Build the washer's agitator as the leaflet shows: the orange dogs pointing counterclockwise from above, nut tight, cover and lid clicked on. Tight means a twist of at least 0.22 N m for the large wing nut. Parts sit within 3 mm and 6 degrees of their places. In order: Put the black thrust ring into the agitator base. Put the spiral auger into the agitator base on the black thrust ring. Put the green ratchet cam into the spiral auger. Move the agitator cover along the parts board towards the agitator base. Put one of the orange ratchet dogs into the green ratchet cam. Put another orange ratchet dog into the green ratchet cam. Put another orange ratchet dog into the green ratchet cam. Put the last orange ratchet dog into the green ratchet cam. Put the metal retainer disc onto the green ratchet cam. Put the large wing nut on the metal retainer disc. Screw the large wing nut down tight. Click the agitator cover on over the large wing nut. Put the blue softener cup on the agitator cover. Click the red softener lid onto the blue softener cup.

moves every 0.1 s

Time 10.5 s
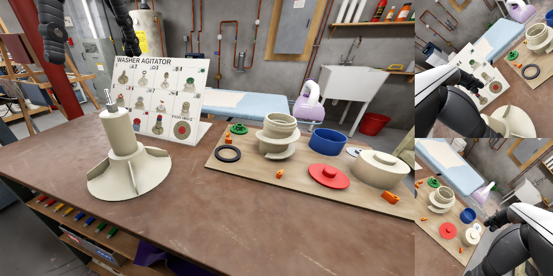C532 R574488278500600500531500595096t515488623i521606624m504606625e607491223 L465503313500600500470500405096t515512623i521394624m504394625e401500289 E518532

hold
R500497499 L500497499
R499491498e499492497 L499491498e505498507
R499483497501500500500e498484495 L499483497501500500500e507492508
R499477497e497479496 L499477497e505484502
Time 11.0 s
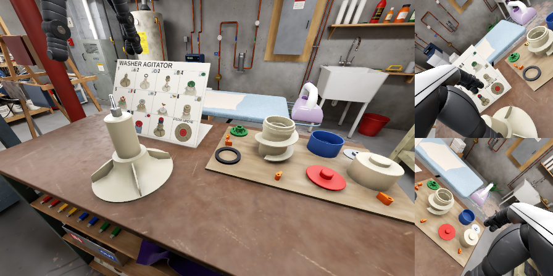C532 R574488279500600501531499595096t515488623i521606624m504606625e607492224 L465502314500600501470501405096t515512623i521394624m504394625e403503293 E518532

R499473498e494478498 L500473498e504479497
R500474500e494478499 L500474500e504479496
R500477500e495479499 L500477500500500500500e503480496
R500479500e497481498 L500479500e501481496
R500479500e496480498 L500479500e501480496
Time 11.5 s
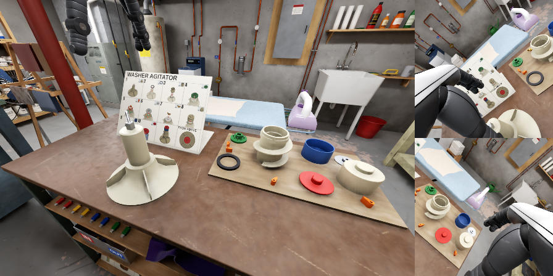C532 R576487284500600501531499595096t515488623i521606624m504606625e606492229 L467501319500600501470501405096t515512623i521394624m504394625e407503297 E518532

R500480501e497481498 L500480501e501481496
R500481501e497481499 L501481502e501482496
R501481502e497482499 L501481501e502482497
R501481502e497482499 L500481501e502482497
R501484502e498483499 L500484502e500484497
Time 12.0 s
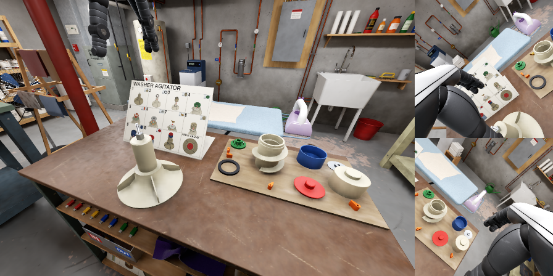C532 R578488291500600501531499595096t515488623i521606624m504606625e606494234 L469502326500600501470501405096t515512623i521394624m504394625e410505301 E518532

R500491503e501488499 L501491503499500500500e499488498
R501498503499500500500 L501498503
hold
R501500501500500500500
R499498499
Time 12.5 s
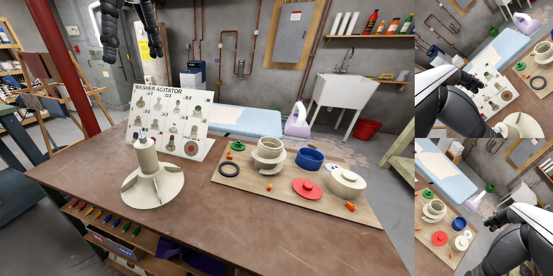C532 R579490294500600500531500595096t515488623i521606624m504606625e606495236 L470504329500600500470500405096t515512623i521394624m504394625e410506302 E518532

hold
B501497500
B506487500
B512474500
B515466500
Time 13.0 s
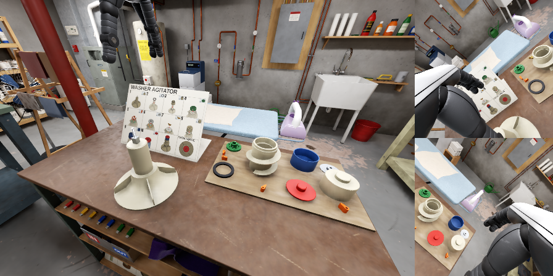C532 R579490294500600500531500595096t515488623i521606624m504606625e607495236 L470504329501600500470500405096t515512623i521394624m504394625e411506302 E518532

B514467500
B510478501
hold
hold
hold
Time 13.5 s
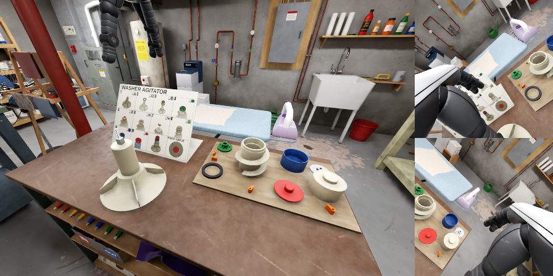C532 R579490294500600500530500595096t515488623i521606624m504606625e607495236 L470504329500600500470500405096t515512623i521394624m504394625e411506302 E518532

hold
hold
hold
hold
hold
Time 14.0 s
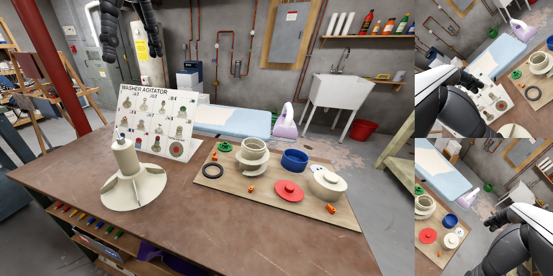C532 R579490294500600500531500595096t515488623i521606624m504606625e606495236 L470504329500600500470500405096t515512623i521394624m504394625e410506302 E518532

Li499500500m500513500
Li497500500m500539491
Li495500500m501557468
Li495500500m502548453
Lm502525458
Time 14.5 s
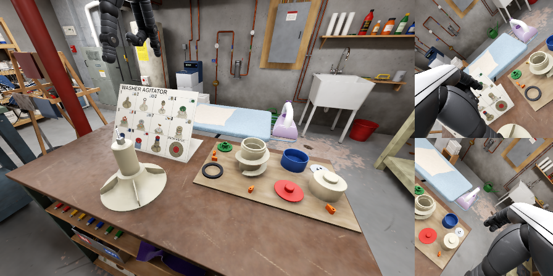C532 R579490294500600500531500595096t515488623i521606624m504606625e606495236 L470504329500600500470500405073t515512623i516395624m505454589e410506302 E518532

Lm501507477
hold
hold
hold
hold
R508504494 L505501506499497496500e500499499
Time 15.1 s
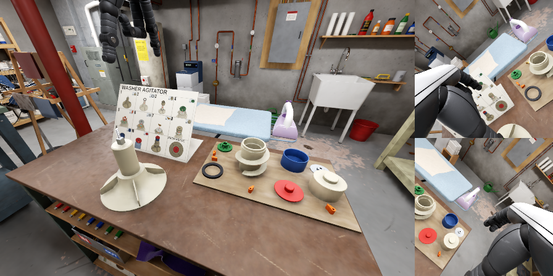C532 R579490294500600500531500595096t515488623i521606624m504606625e606495236 L470504329500600500470500405072t515512623i515395624m506457575e410506302 E518532

R517509487 L511505514498493491500e500501501
R528514480 L518516522497488486500
R534517475e526519473 L522529527497485483500
R537519473e525521469 L523540530497484481500
R537518472e523523468 L523545528498485481500
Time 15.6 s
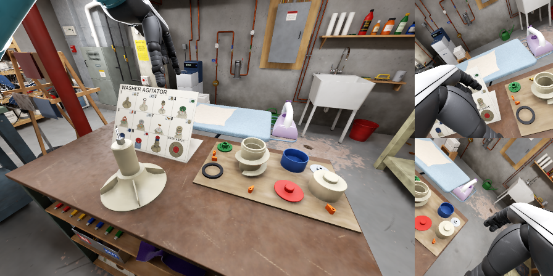C532 R593497283500600500531500595096t515488623i521606624m504606625e618503224 L480515340526597498491500400072t515512623i515395624m506457575e408513306 E518532

R536518472e520524470 L521549525500486483500
R534517474e516523472 L518552522501487484500
R528513480e511519478 L517554519501489486500
R519509486 L516555518501490487500
R510505492 L514556517502490488500
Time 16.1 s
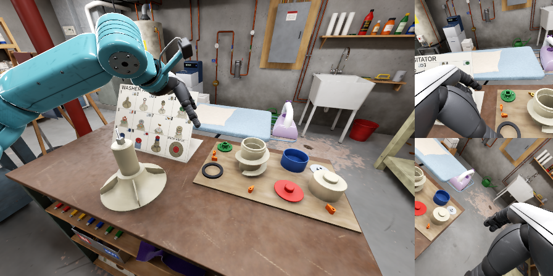C532 R609505271500600500530500595096t515488623i521606624m504606625e626514211 L491542352551586507514500401072t515512623i515395624m506457575e403529309 E518532

L513557516502490489500
L513557515502491489500
L513557514503492490500e504529504
L513557513503492490500e506529504
L512557512503492491500e509531504
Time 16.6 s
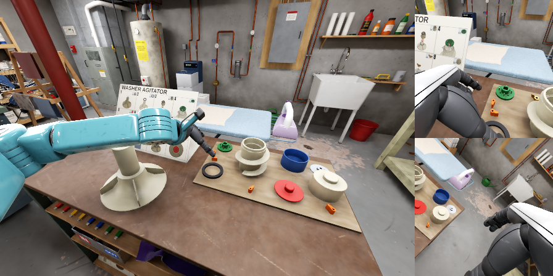C532 R610506270500600500531500595096t515488623i521606624m504606625e626515211 L499575361565573521531500405072t515512623i515395624m506457575e404546311 E518532

L510554511503493492500
L508549509503495494500
L505538506502496496500
L503526503
L501513501
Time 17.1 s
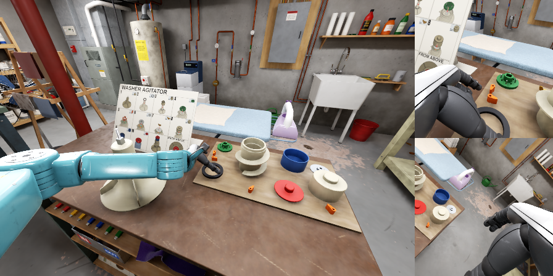C532 R610506270500600500531500595096t515488623i521606624m504606625e626515211 L503596365569567528538500407072t515512623i515395624m506457575e408560312 E518532

hold
hold
hold
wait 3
L499508501
L499515501e500504499
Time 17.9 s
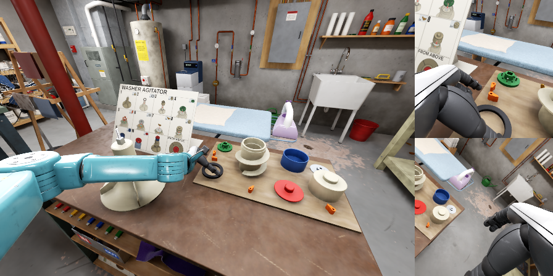C532 R610506270500600500531500595096t515488623i521606624m504606625e626515211 L502598365569567528538500407072t515512623i515395624m506457575e408561312 E518532

L499518500e501505499
L500515500
L500514500
L500513500
L500508500
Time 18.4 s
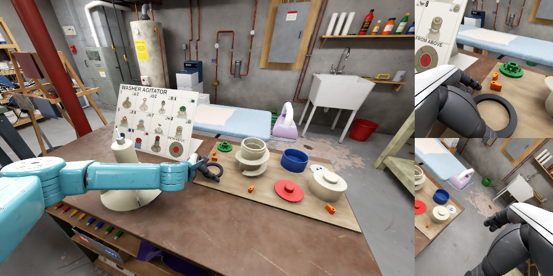C532 R610506270500600500531500595096t515488623i521606624m504606625e626515211 L502606365569567528538500407072t515512623i515395624m506457575e409564311 E518532

hold
L499501500
Lt500498501i500508502
Lt500495502i500510502
Lt500496501i500509501
Lt500495501i500506500
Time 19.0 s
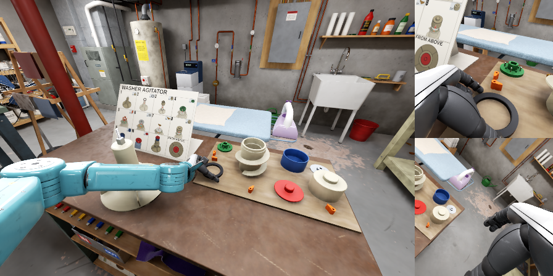C532 R610506270500600500531500595096t515488623i521606624m504606625e626515211 L502606365569567528538500407064t516508624i515403625m506457575e409565311 E518532

Lt500495500i500505500
Lt499494500i499506500
Lt499494500i499506500
Lt499494500i500506500
Lt499498500i500502500
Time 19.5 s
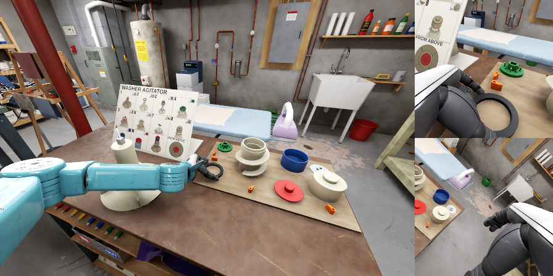C532 R610506270500600500531500595096t515488623i521606624m504606625e626515211 L502606365569567528538500407056t516504624i515409625m506457575e409565311 E518532

Lt499494501i500506501m500500499
Lt499491502i500509501m500500497
hold
L501500500t499490501m500500497
L501494500m500500497
L501488500
